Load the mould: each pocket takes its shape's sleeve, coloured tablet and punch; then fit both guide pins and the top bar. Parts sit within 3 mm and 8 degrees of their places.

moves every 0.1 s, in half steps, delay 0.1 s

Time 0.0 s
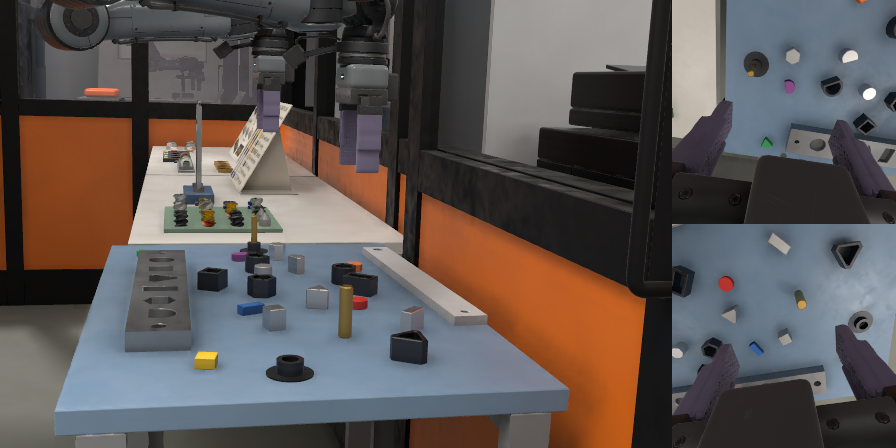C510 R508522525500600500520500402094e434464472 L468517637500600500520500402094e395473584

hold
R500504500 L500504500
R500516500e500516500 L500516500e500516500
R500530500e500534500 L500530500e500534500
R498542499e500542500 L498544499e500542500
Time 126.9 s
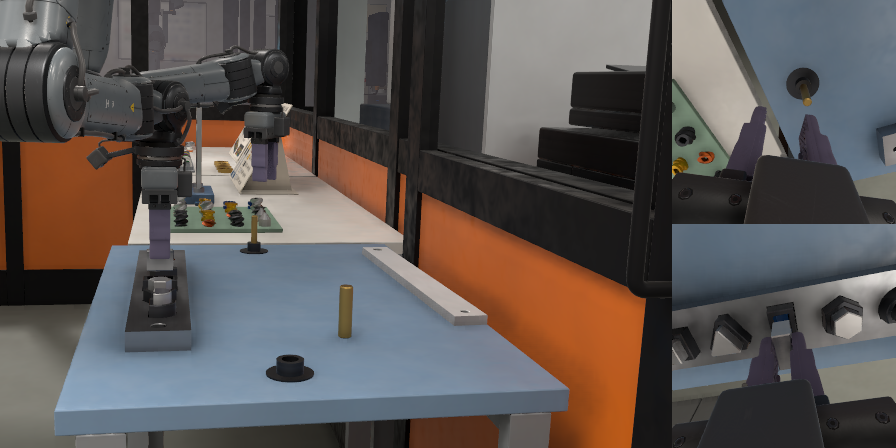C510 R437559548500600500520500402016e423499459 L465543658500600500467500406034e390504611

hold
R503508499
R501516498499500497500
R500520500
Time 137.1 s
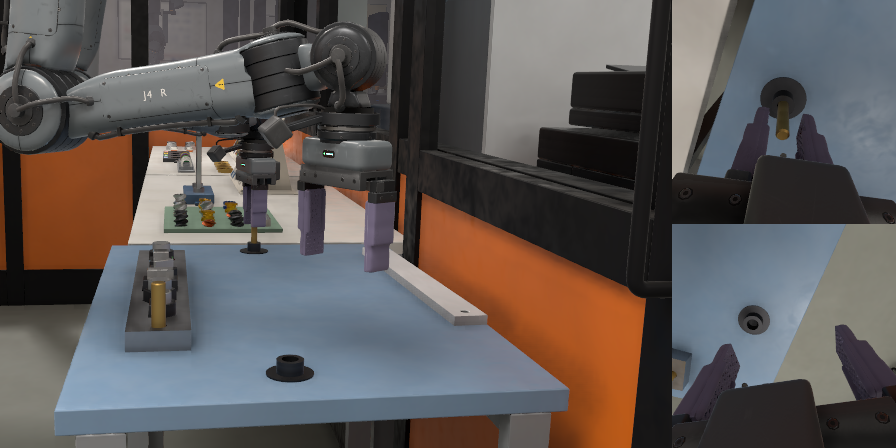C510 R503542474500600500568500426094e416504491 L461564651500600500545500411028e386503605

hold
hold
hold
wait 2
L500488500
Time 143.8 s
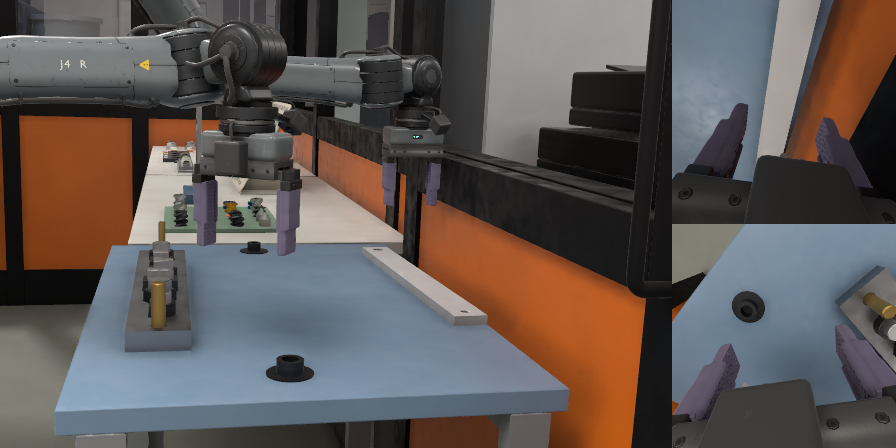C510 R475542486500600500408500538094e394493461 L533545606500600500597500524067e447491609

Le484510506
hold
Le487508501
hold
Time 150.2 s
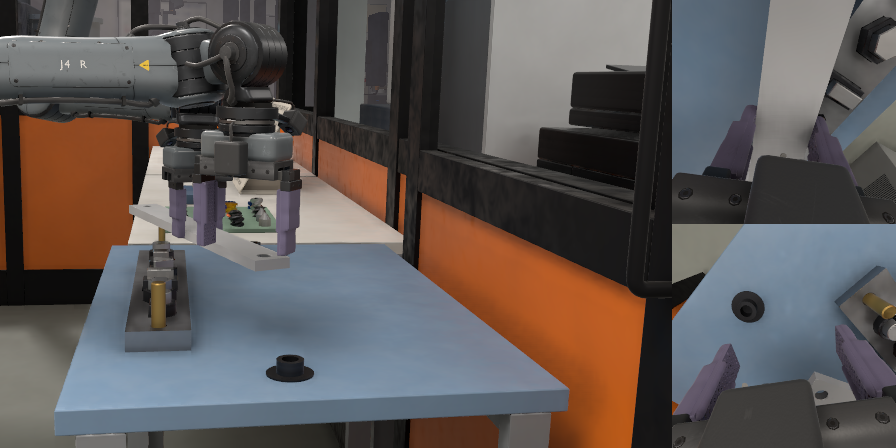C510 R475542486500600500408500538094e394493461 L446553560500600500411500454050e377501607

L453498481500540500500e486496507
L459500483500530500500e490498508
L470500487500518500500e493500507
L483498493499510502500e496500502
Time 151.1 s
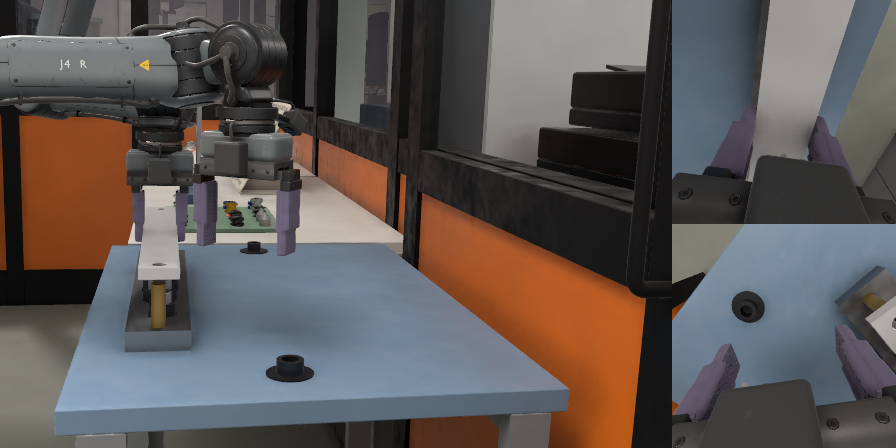C510 R475542486500600500408500538094e394493461 L435554556500600500402500479050e375501611

L502498497
hold
hold
hold
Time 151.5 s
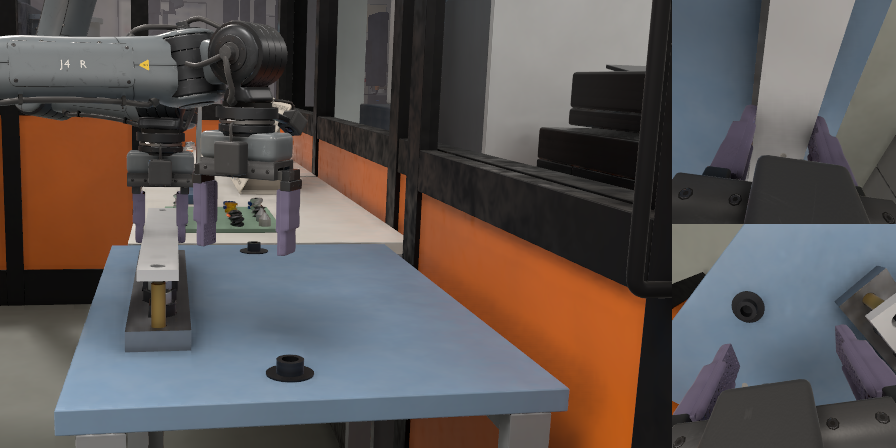C510 R475542486500600500408500538094e394493461 L436555556500600499402500480050e375501611

hold
L500496500
L500498500
L500502500
L500504500
L500506500
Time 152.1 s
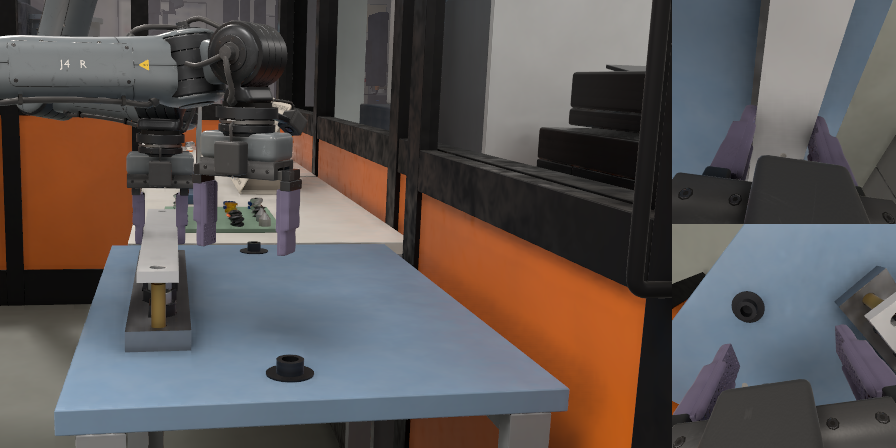C510 R475542486500600500408500538094e394493461 L436556556500600500402500480050e376501612

L500508500
L500508500
L500508500
L500506500
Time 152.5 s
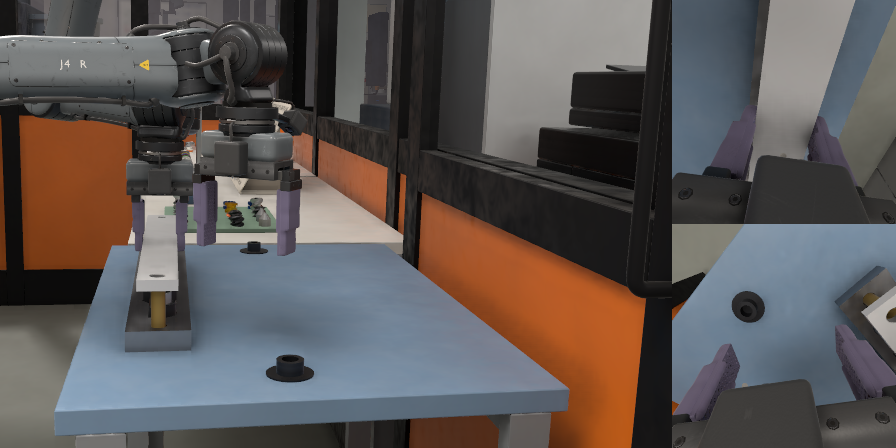C510 R475542486500600500408500538094e394493461 L436558556500600499402500480050e379502615

L500506500
L500508500
L502508501
L500506500
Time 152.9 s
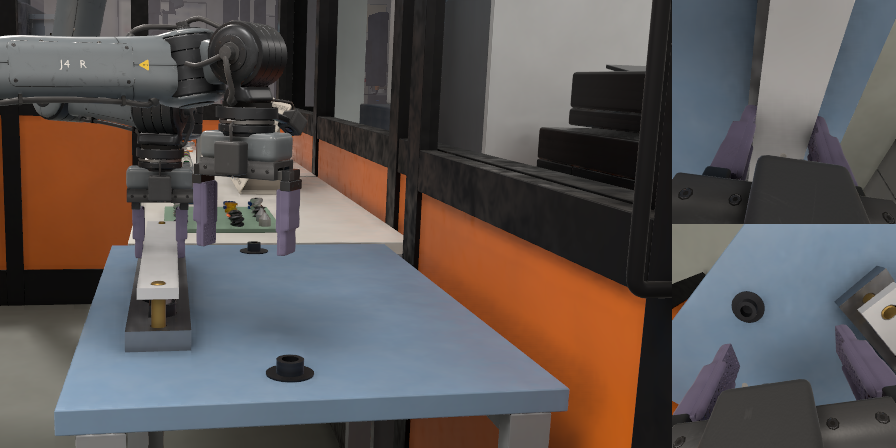C510 R475542486500600500408500538094e394493461 L436561556500600499402500480050e382502618

L500504500
L500500500
hold
hold
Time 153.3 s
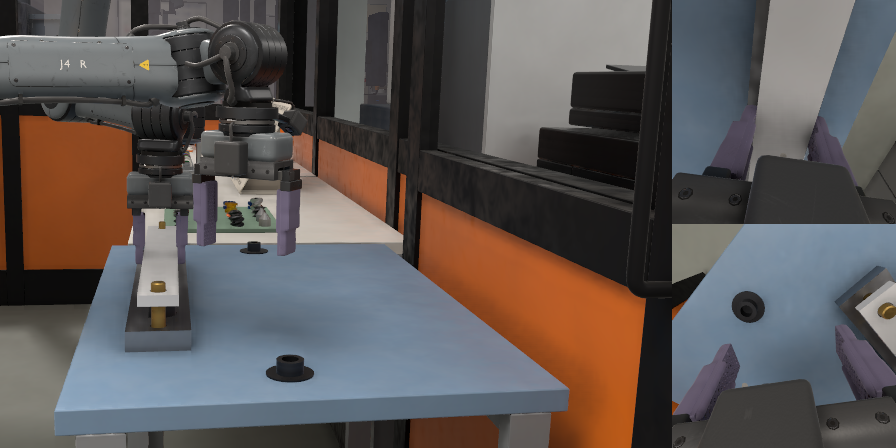C510 R475542486500600500408500538094e394493461 L436563556500600499402500480050e384503619

hold
hold
L500500500500500500524
hold
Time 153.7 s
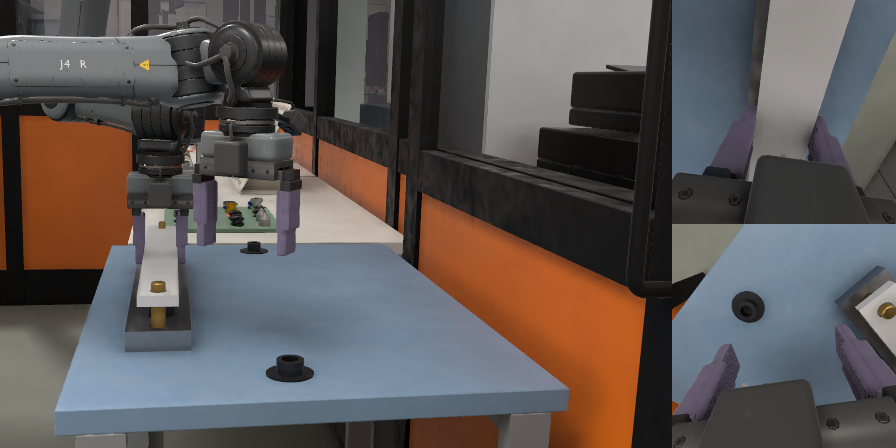C510 R475542486500600500408500538094e394493461 L436563556500600499402500480050e384503619

hold
hold
hold
hold
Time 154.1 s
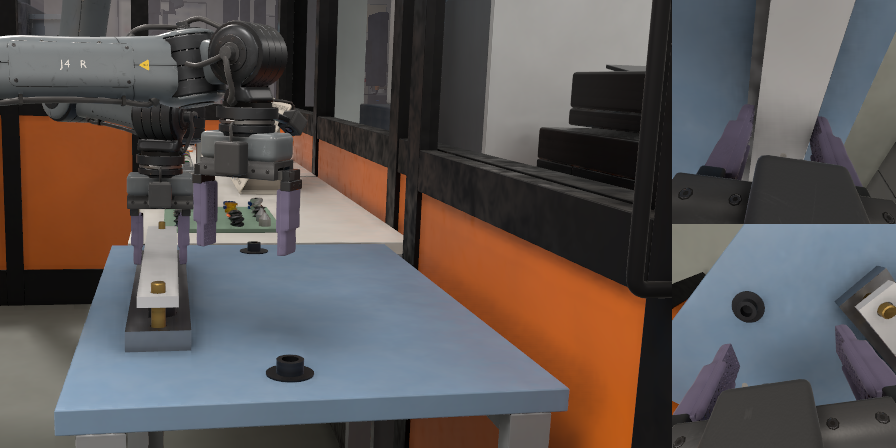C510 R475542486500600500408500538094e394493461 L436563556500600499402500480070e384503619

hold
hold
L500498500
R503500499500492500500 L500484500
R507500497500482500500 L500468500e461496458
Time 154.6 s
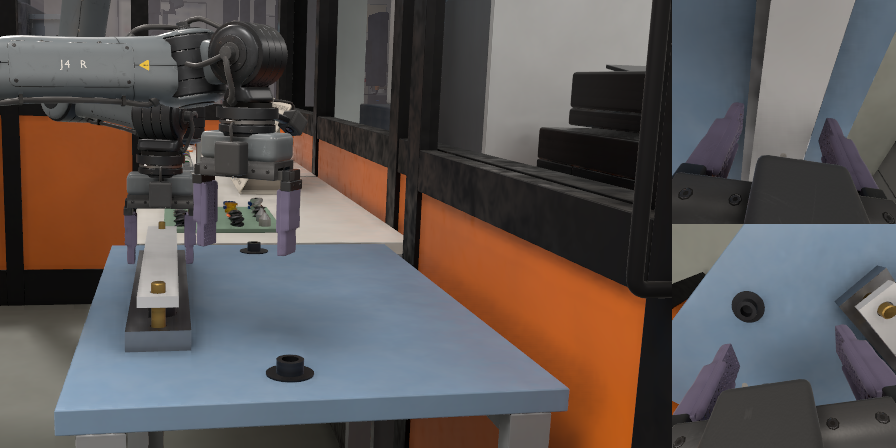C510 R475542486500600500407500537094e394493462 L436562556500600500402500480074e382502618

R512500493500464500500 L502454511500496500500
R518498490498450499500 L507446526503494499500
R515498495500464500500 L506464523503496499500e467488488
R506500499500486500500 L503488509e497500529
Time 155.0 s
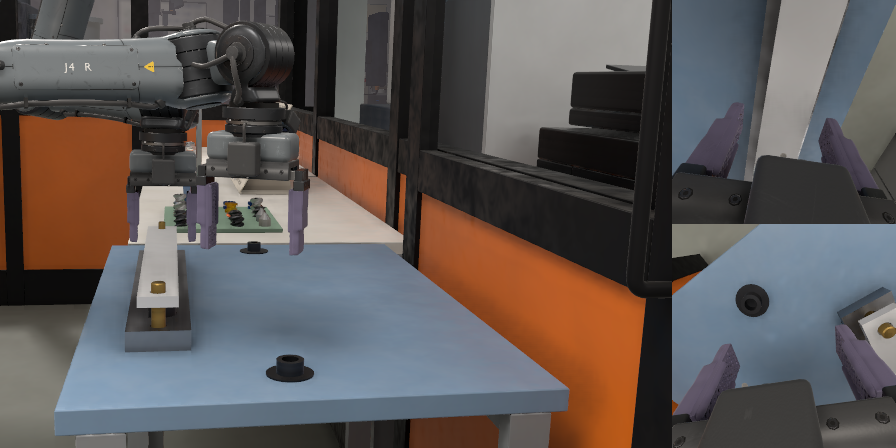C510 R478542484500600500400500510094e396495464 L436552559500600500403500477074e371500609

Le511504545
Le514502545
Le513502542
Le514502540
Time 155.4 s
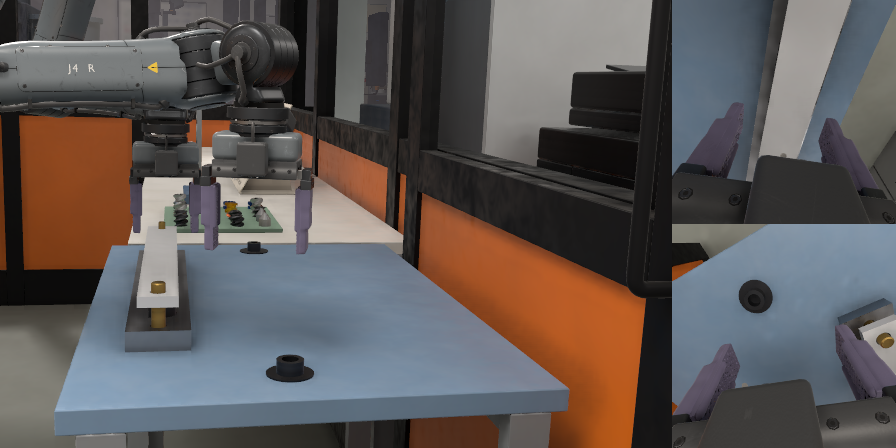C510 R479542484500600500400500507094e396495464 L437551560500600500403500477074e374500618

L499500502500498500520e514500538
R509500497500476500500 L510500535500490500500e491492532
R520500492500444500500 L524500583498478499500
R527504491500428500500 L531500613500470500500
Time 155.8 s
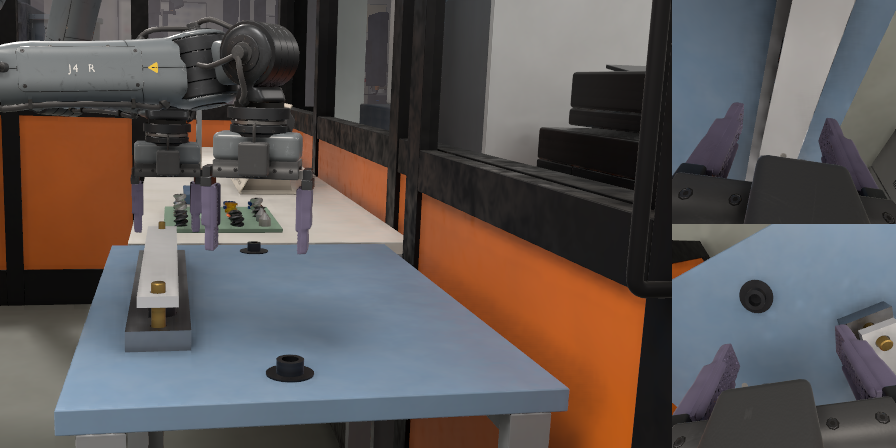C510 R480542484500600500400500493094e397496467 L439551565500600500404500472082e371498625

R528508490500424500500 L533500617500468500500
R529528485500424500500 L535492614500468500500
R528552487500426500500 L534484613501470498500
R527546489498424499500 L529476610501472498500
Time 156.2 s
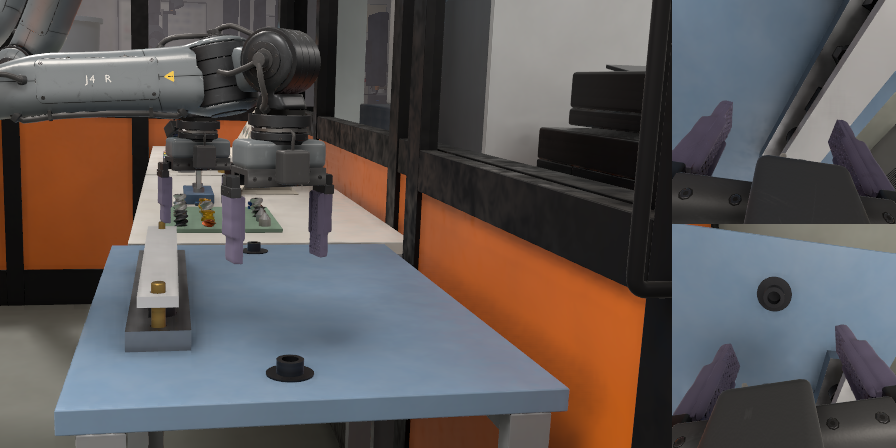C510 R486547481500600501420500439094e400500478 L446550591499600499414499449094e360494613

R527522489498422499500 L527470601503474499500
R529504485498422499500 L519474573503480499500
R529500488500424500500 L515482546503488499500
R527500489500424500500 L507492526502492501500
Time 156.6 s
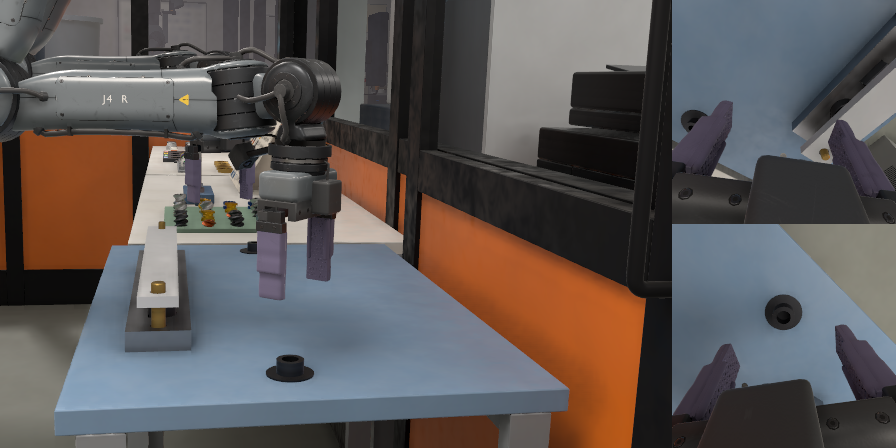C510 R492551478500600500469500405094e404502485 L451545610500600500424500436094e362495600

R528500487500422500500
R528498487498422499500
R528494490498424499500
R525476490500430500500
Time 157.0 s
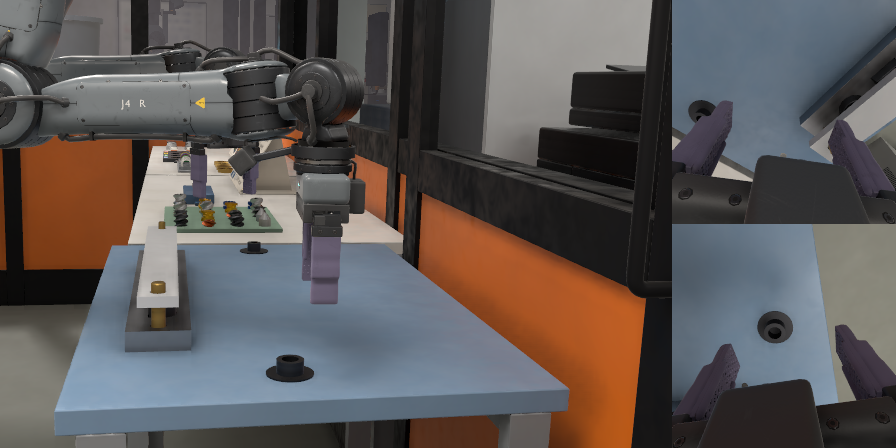C510 R498551476500600500528500404094e410503489 L452544612500600500425500434094e363495599

R524452489500438500500
R517452492500454500500
R511472495500472500500
R504490498500486500500
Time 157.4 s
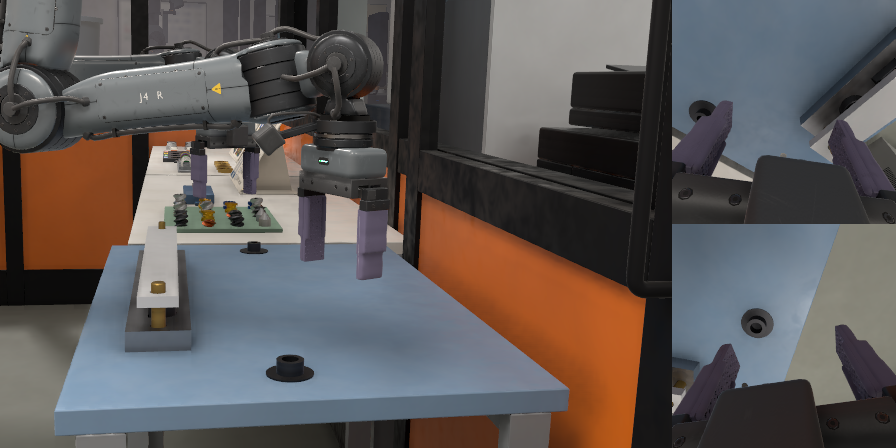C510 R503543474500600500565500424094e416504491 L452544612500600500425500434094e363495599

R502498501500494500500
R500500500
R500500500
hold
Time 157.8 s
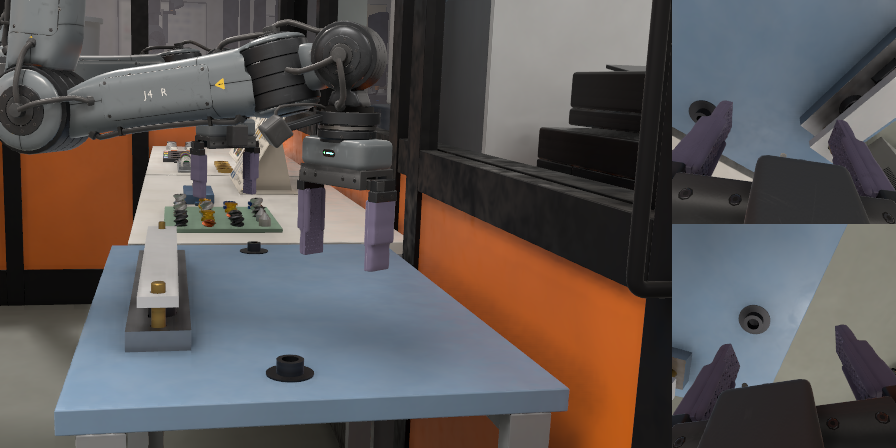C510 R503542474500600500568500427094e416504491 L452544612500600500425500434094e363495599

hold
hold
hold
hold
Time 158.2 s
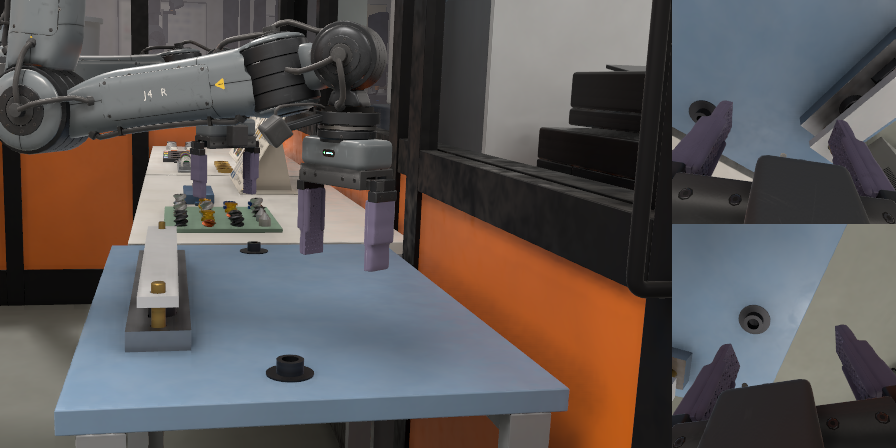C510 R503542474500600500568500427094e416504491 L452544612500600500425500434094e363495599

hold
hold
hold
hold
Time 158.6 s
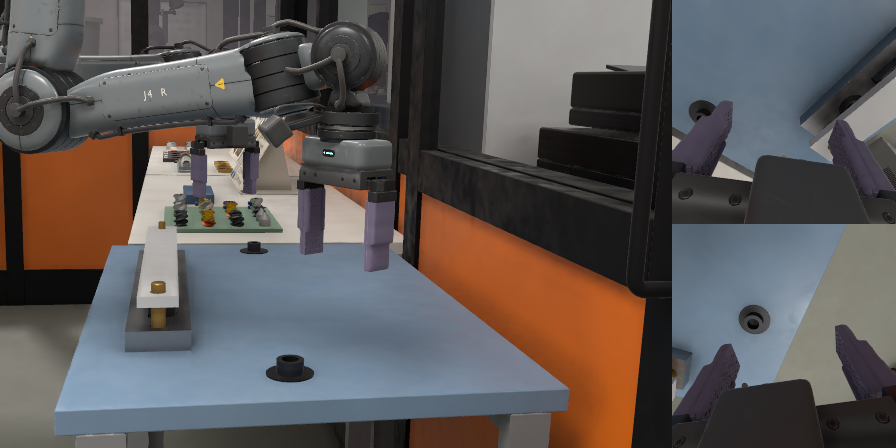C510 R503542474500600500568500427094e416504491 L452544612500600500425500434094e363495599

done
